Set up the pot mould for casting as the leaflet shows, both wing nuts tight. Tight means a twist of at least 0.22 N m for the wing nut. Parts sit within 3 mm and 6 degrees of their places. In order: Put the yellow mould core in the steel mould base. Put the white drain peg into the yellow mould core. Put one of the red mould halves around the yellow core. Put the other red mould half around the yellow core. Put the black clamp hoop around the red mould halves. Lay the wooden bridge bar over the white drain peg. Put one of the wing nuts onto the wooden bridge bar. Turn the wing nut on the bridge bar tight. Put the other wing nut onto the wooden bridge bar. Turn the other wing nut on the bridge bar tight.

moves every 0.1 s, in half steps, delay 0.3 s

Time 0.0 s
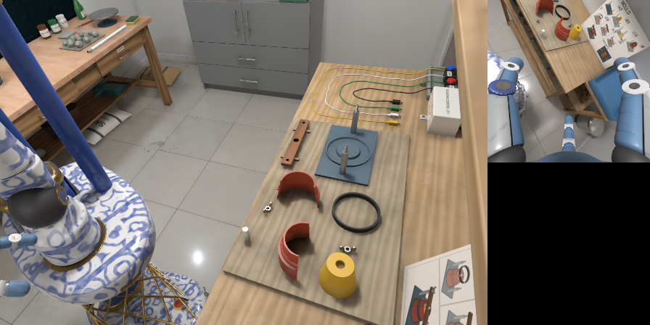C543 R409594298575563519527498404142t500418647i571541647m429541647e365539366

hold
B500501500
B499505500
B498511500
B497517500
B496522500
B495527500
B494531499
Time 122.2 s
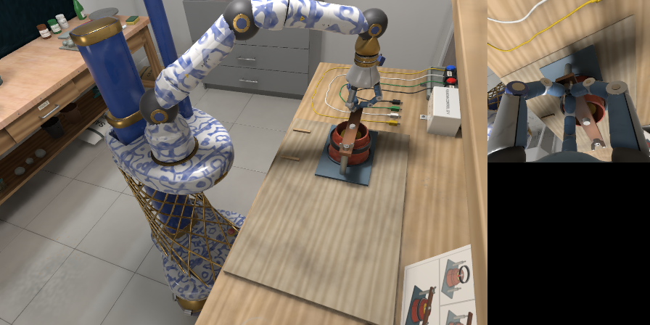C543 R571647453500600500514500401010t500485630i512505630m491508630e491572456

R499500502500568500500
R501500503498532499500t500507495i491500495m501487495
hold
Rt500507496i496498497m501490496
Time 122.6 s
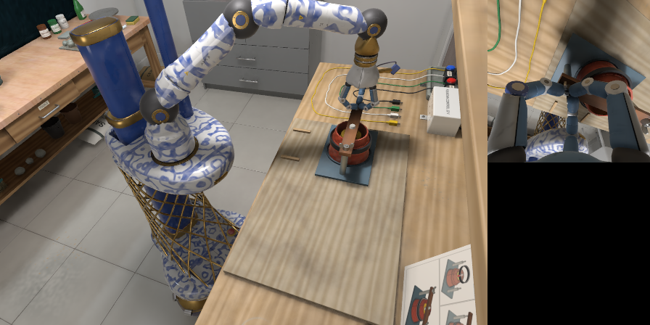C543 R571647452500600500449500414010t500484631i511503629m495511629e491573459

hold
hold
R502500501500454500500t500504498i497499499m502495498
R502500501500408500500t500501500i499500500m500498500
R500500500499398502500t500499500i501501500m500501500
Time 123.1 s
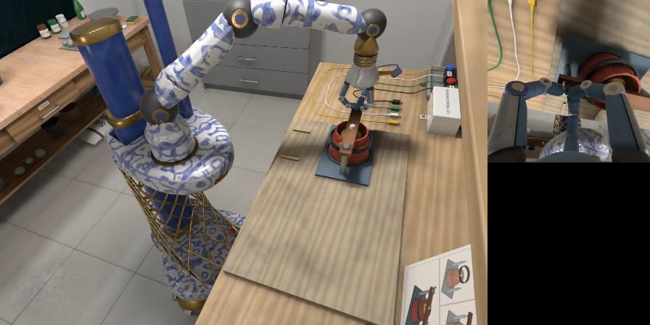C543 R571647452500600500438500421007t500484631i507504627m496512628e491573460

R499500502499416502500t500497500i502502500m499503500
R500502500500450500500t500497500i502502500m498503500
Rt500496500i503501501m497502500
Rt500493501i510505503m491503502
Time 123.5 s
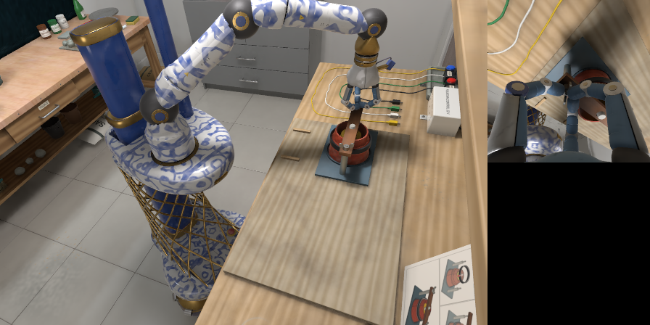C543 R572647452500600499492499400008t500484631i507504627m495511628e491572457

R501498503500500500500t500488502i519510505m484503504
Rt500489502i521511504m483503503
R500500500i512507503m487501503
Ri504502501
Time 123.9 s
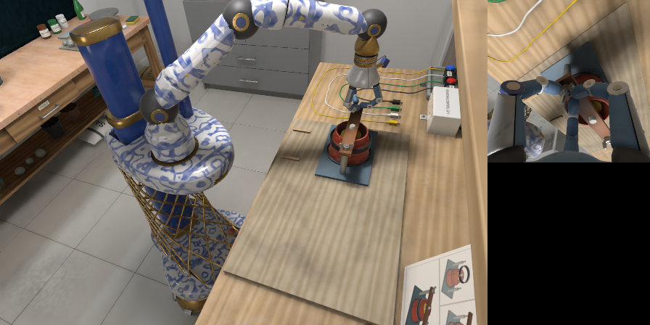C543 R572647452501600500506500400020t500478631i513508628m490514629e491572456

hold
R498486499t500499500i500500501m497501501
R498464499
R484446500500500491500t500496504i505503507m494503506
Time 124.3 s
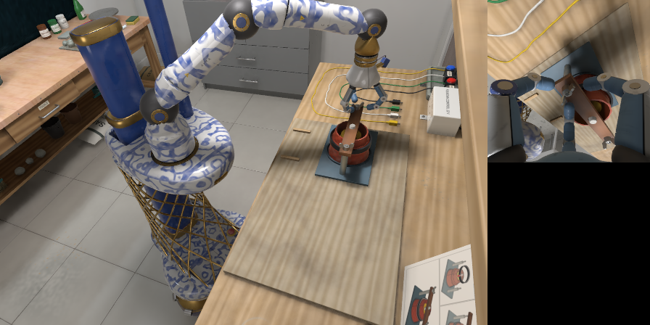C543 R572647453501600500506500400046t500468633i528516632m475515632e491572456

R456442505501500478500t500491511i507504512m490505513
R429444508503500467500t500496505i504503505m496502505
R415454507504500464500t500493508i505504507m495503507
R423470507503500470500t500495503i502501501m499500500
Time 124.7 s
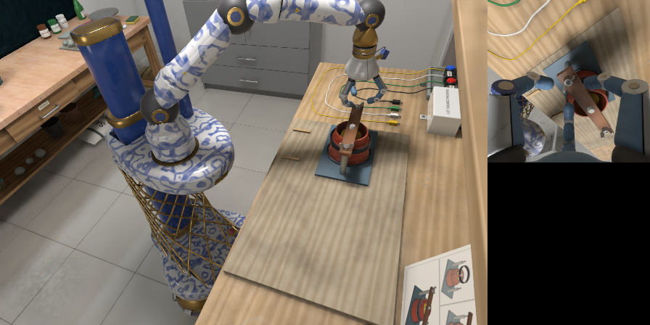C543 R571641453503600500506500400050t500467634i529516634m472517634e488568456

R441482506503500479500t500492505i506503505m494503505
R465490505501500487500t500490502i509505503m491505503
Rt500486501i513508502m487508502
R498500499
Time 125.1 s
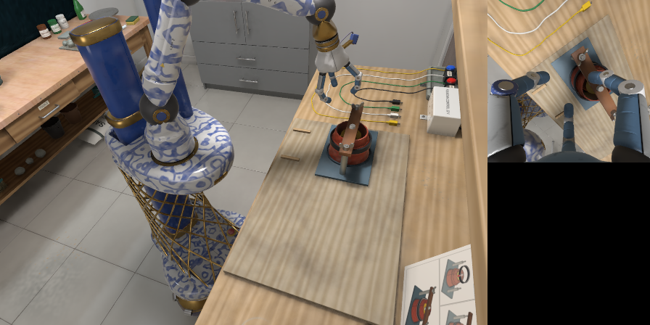C543 R555631454529596502506500400068t500457645i536521644m464521644e461547455

Rt500493500m494504500
hold
hold
hold
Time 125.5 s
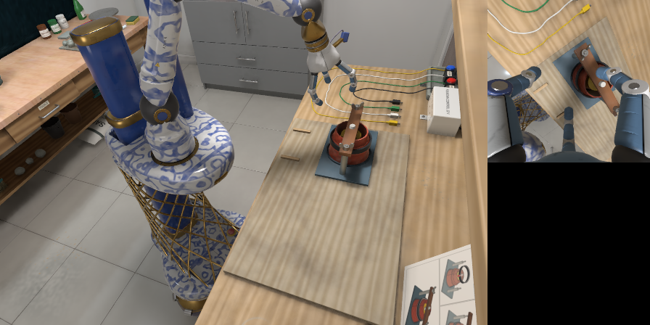C543 R552630455533594502506500400096t500443646i548528647m452528647e454544454

hold
hold
hold
hold
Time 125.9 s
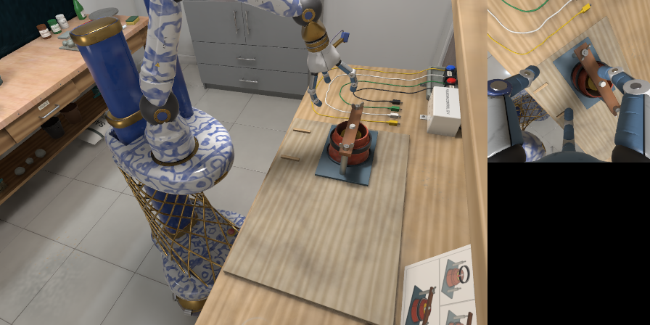C543 R552630455533594502506500400099t500442647i550529646m450529647e454544454

hold
hold
hold
hold
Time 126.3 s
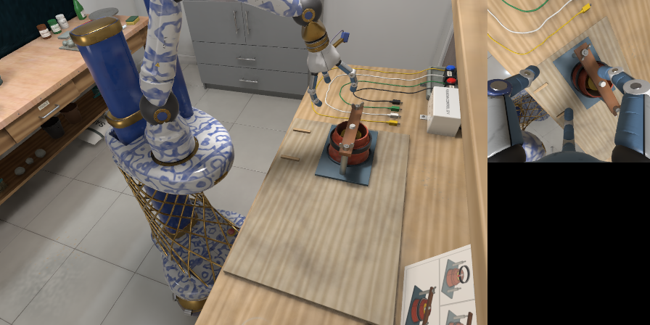C543 R552630455533594502506500400099t500442647i550529646m450529647e454544454

done
